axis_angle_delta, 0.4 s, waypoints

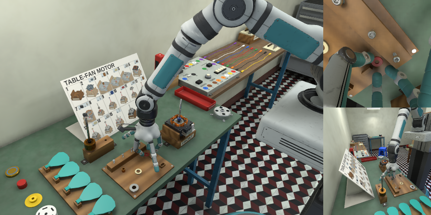R 530 289 29, 0 -1 -100, -14 -99 1, 28, tips 0 -22 146, 113 -36 129, 13 18 147, -13 17 146, -112 -36 130. Base. Camera 4 819 761, 54 -62 -57, -74 -68 4

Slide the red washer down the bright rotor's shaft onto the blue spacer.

position: 0.0 0.0 -1.1; rotation: 0.98 -0.21 0.00 0.4; gripper: 2.8; thumb: 0.0 0.0 0.0; index: 0.1 0.0 -0.1; middle: 0.0 0.0 0.0; ring: 0.0 0.0 0.0; little: -0.2 -0.1 -0.2
